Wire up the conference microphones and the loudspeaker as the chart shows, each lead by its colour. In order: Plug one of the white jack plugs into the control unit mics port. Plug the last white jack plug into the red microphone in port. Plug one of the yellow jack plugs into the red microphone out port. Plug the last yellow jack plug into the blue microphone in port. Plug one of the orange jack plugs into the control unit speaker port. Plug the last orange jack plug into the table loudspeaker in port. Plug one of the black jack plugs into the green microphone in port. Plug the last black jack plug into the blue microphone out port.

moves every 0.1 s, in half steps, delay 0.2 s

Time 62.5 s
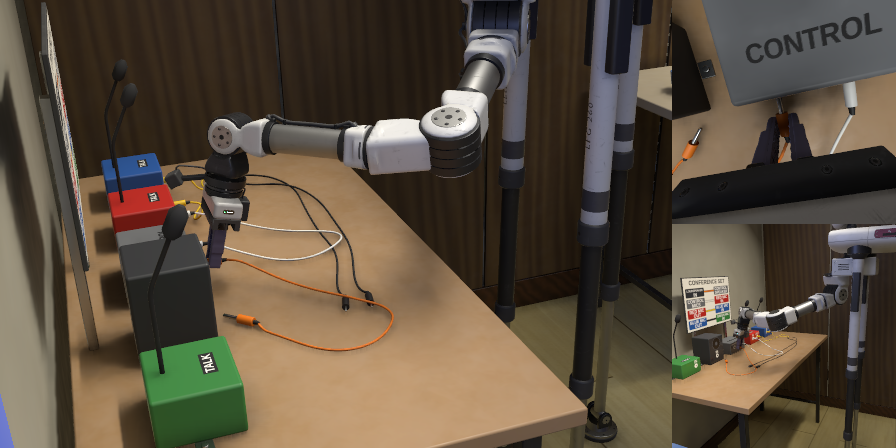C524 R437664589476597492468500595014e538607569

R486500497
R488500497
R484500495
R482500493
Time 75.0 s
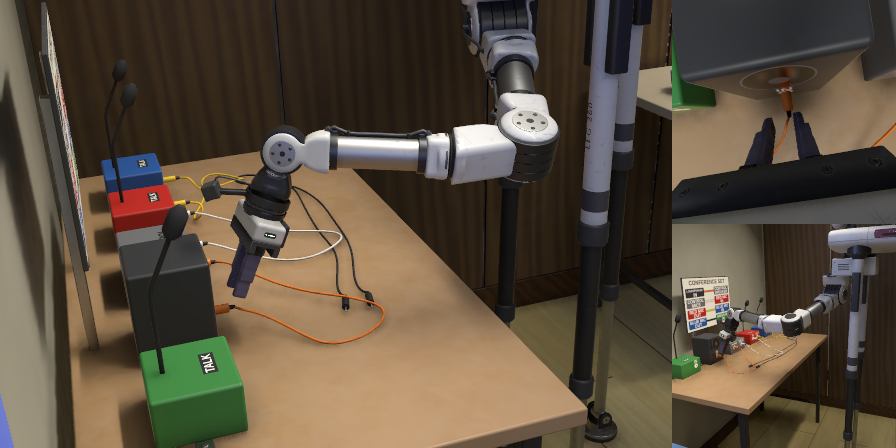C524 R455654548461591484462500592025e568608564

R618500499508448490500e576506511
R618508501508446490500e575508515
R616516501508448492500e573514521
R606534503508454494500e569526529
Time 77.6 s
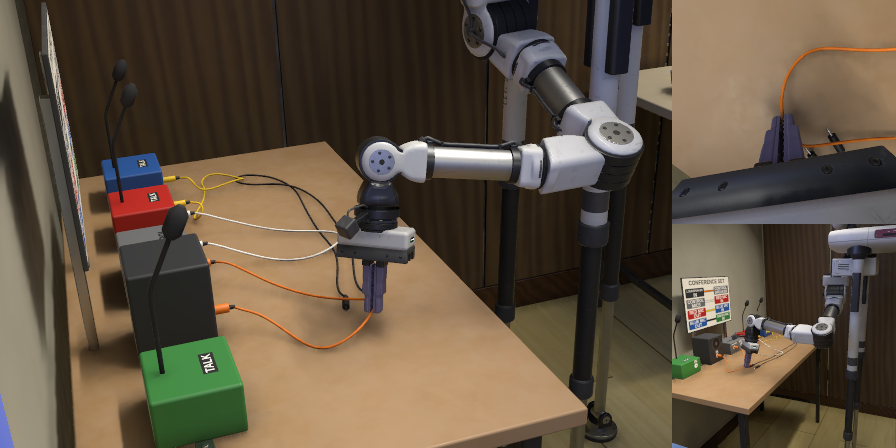C524 R504665543491597476405500532003e598617572

R448508446498484500500
R462526460498486500500
R477534475500490500500
R490530490
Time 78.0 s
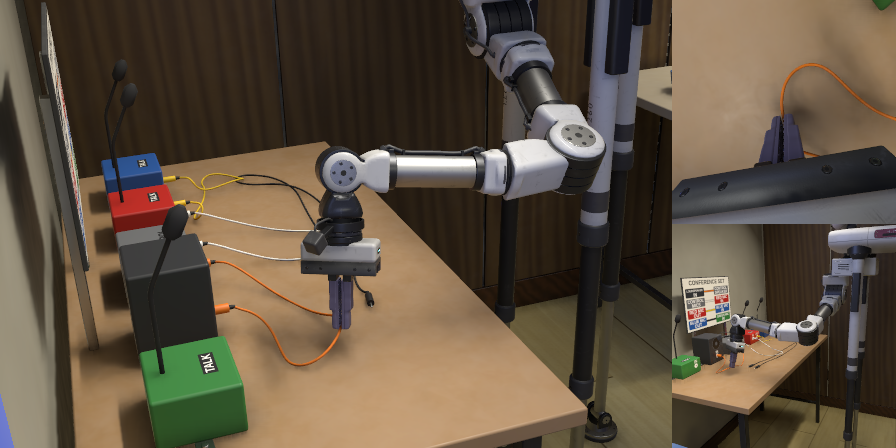C524 R492665531496597475402500518003e582616567

R498520498500498502500
hold
R502502500
hold
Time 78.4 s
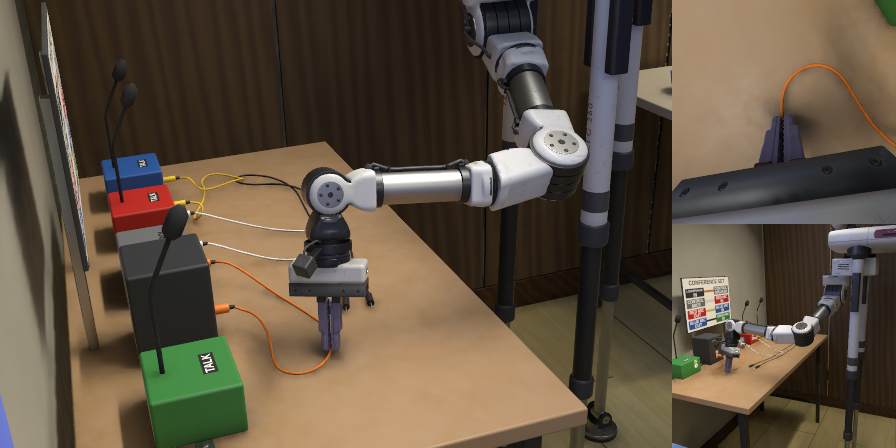C524 R489671527496597475401500513003e578618568

hold
hold
R500500500500500500527
hold
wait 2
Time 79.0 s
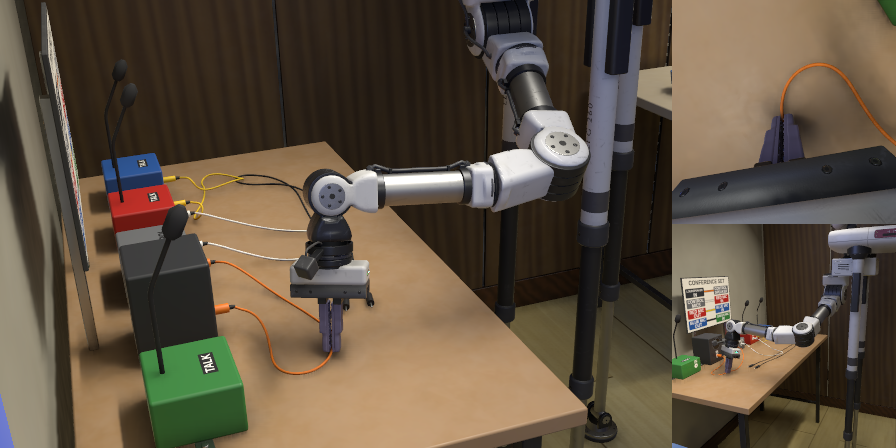C524 R490671527496597475401500513003e578618568

hold
hold
R500496500
R500482504
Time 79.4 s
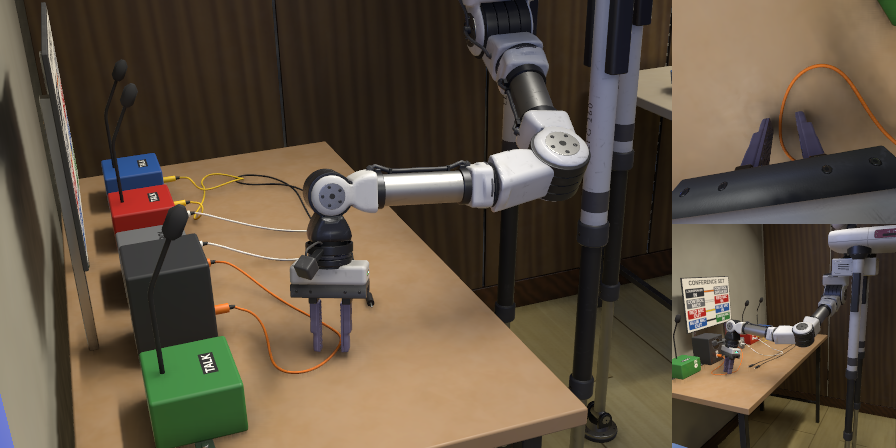C524 R490671527496597475401499513030e578618568

R501466514
R506446542498496500500e512482495
R511434573498492498500e516482495
R513446599500490498500e514492499
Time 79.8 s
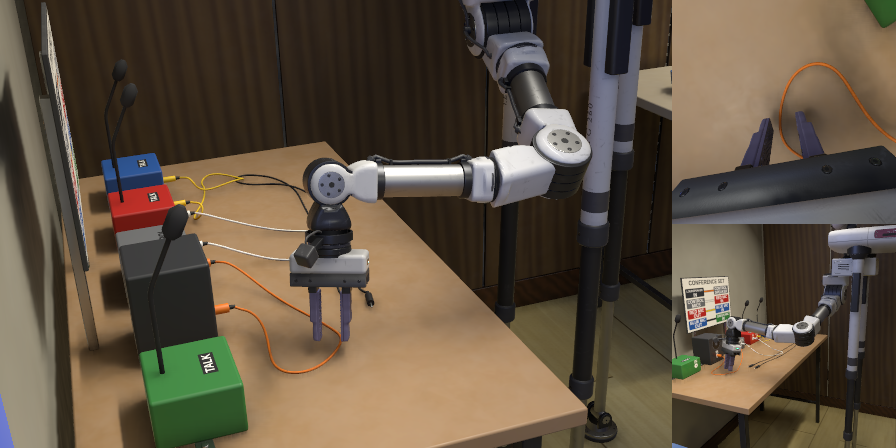C524 R490666530496597475401499513030e578617568

R517472613500488500500e514486497
R517508613500488500500e514486497
R515536601500490498500e506488496
R511546567502494498500e502500500
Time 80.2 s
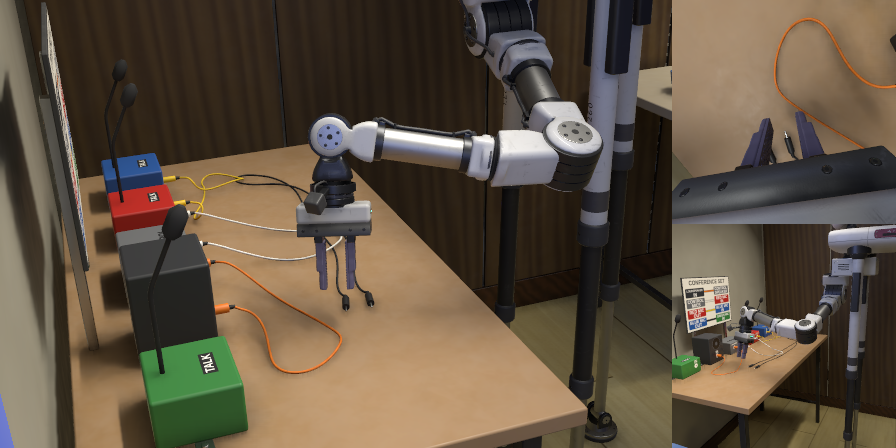C524 R493657551498596473400500505030e582614567

R507540530
R502524510
hold
R500502500
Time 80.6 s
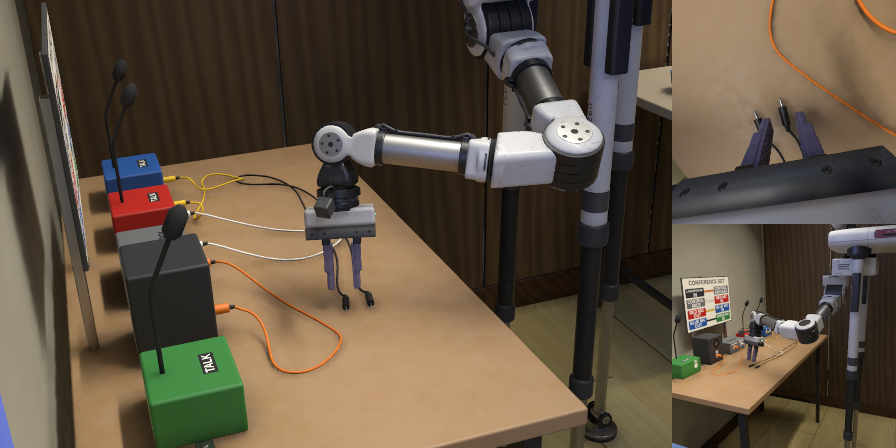C524 R495665563500596474400500501030e584614567

hold
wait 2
R500508498500496500500
R500514496500494500500
R500520496
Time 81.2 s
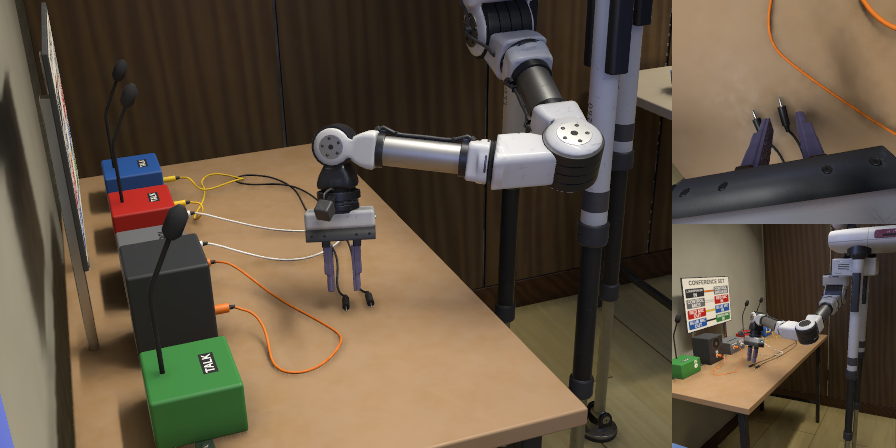C524 R494666563500597474400500501030e584615567

R500522498500498500500
R500520500
R500514500
R500510500
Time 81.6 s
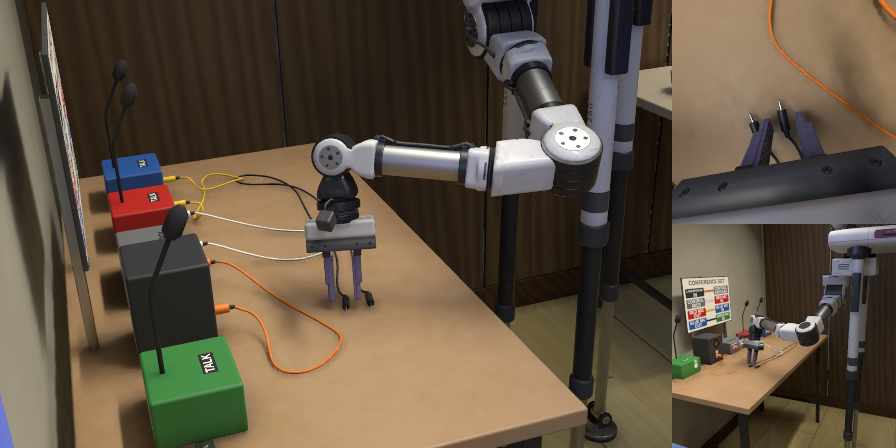C524 R494670563501597474400501498030e583617568

R500506500
hold
hold
R500500500500500500470
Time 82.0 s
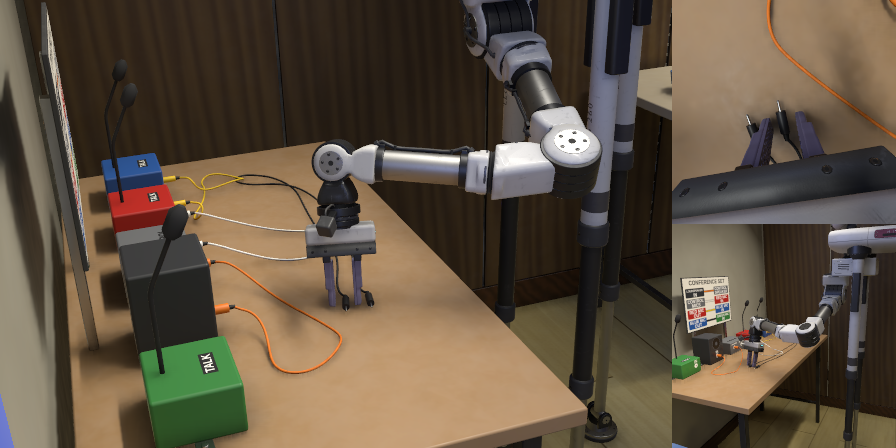C524 R494672563501597474400500498030e583618569

hold
hold
hold
hold
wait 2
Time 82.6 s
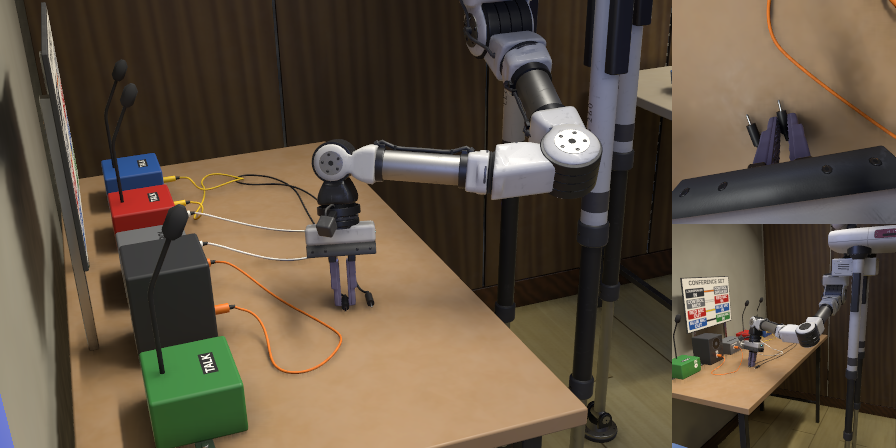C524 R494672563501597474400500498012e583618569

hold
R500484500
R498462496500502500500e498480492
R491434478500516500500e499458484
R482418455500534500500e499444480
R471426431502550500500e501440480
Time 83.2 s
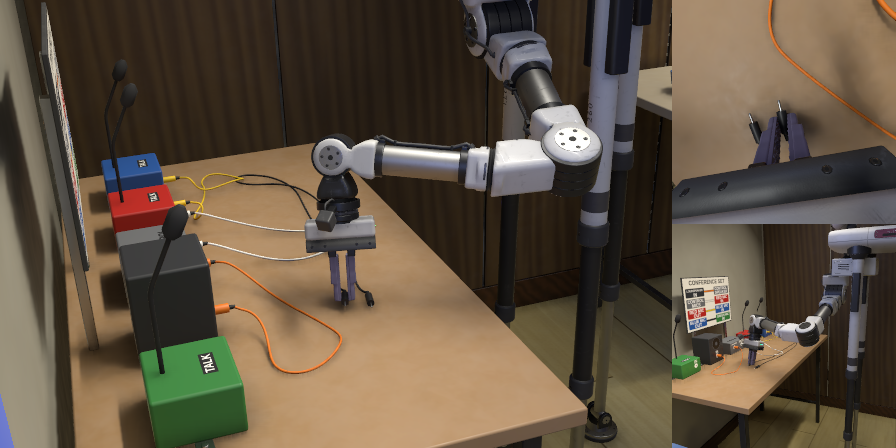C524 R494669562501597474400500499011e583616568

R462446414502560500500e497448484
R458470404500566500500e493458488
R457488400500570502500
R457498398500572502500
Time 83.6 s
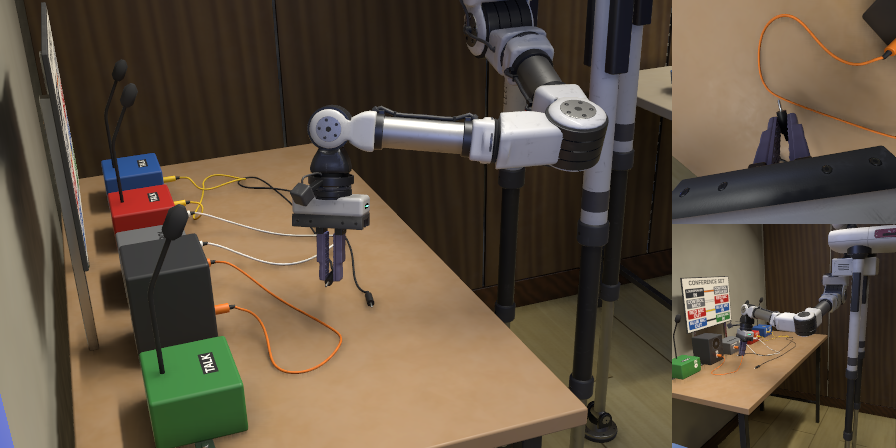C524 R489653549492597476406501533011e583604564

R459506398500572500500
R459518398500568500500
R458534402500560502500
R460548418500548502500e428506503
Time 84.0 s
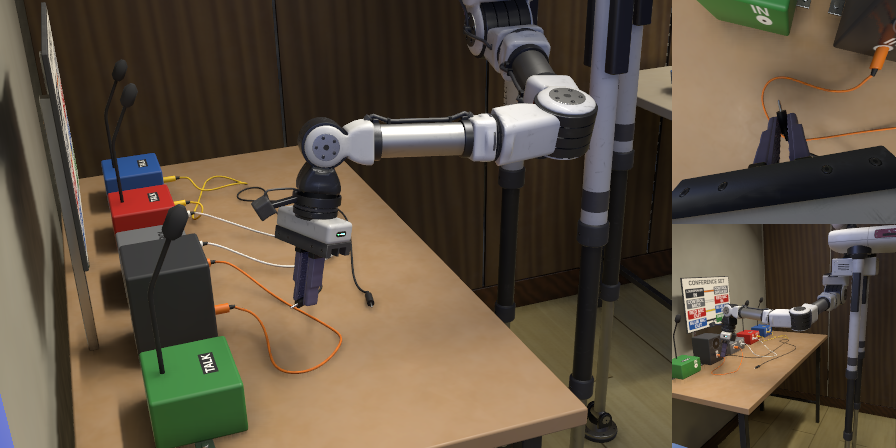C524 R480652527481597484435500576011e577600562

R461554438498534500500
R466540462498516500500
R473522483498504500500
R484510493
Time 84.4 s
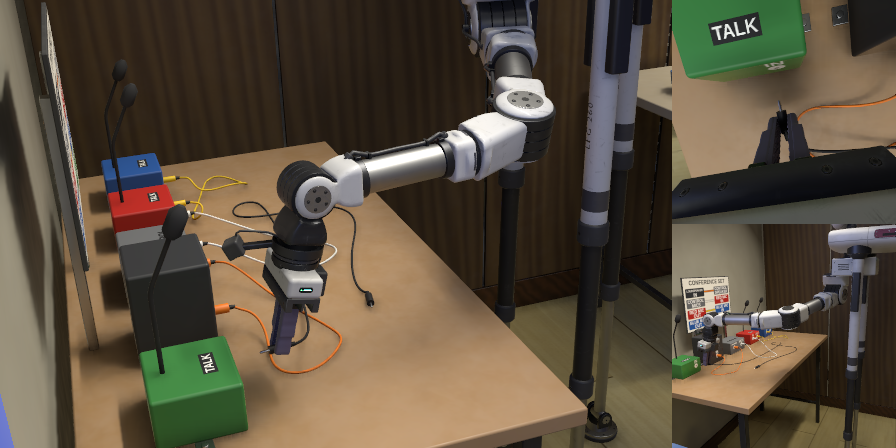C524 R471660509476597492467500594011e561600562

hold
hold
hold
hold
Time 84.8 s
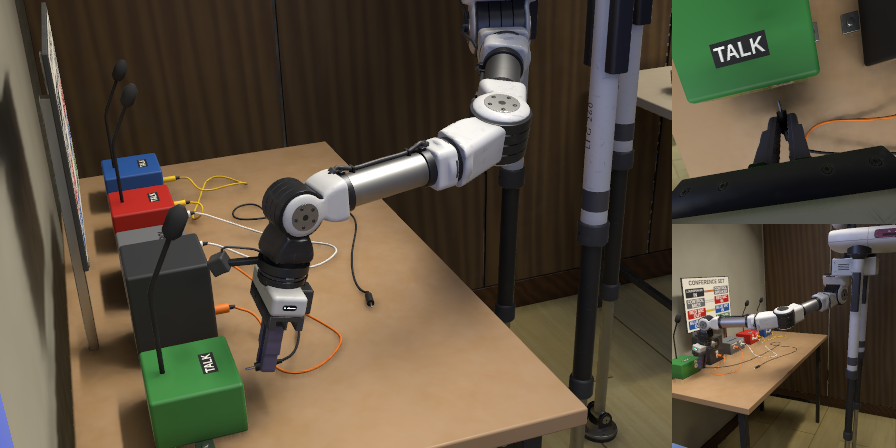C524 R467663506475597491469500595011e555601563

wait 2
R496500502
R490500504
R488500503
R490500504
R490500504
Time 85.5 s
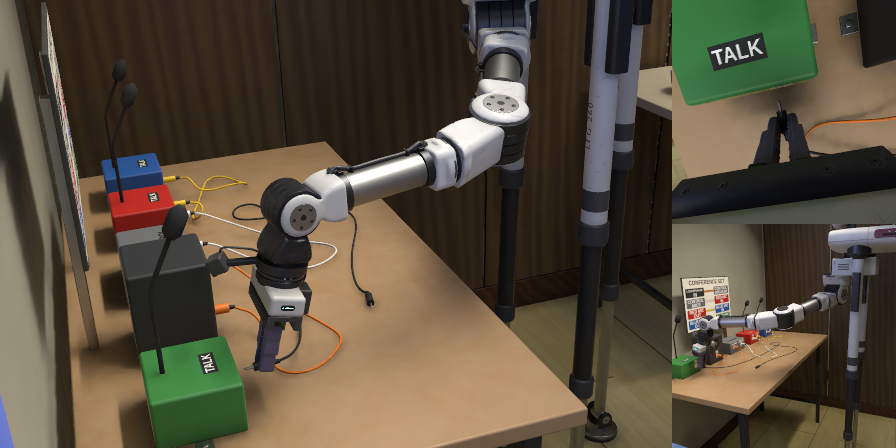C524 R466663507475597492469500595011e554601563

R490500504
R488500501
R488500499
R488500499
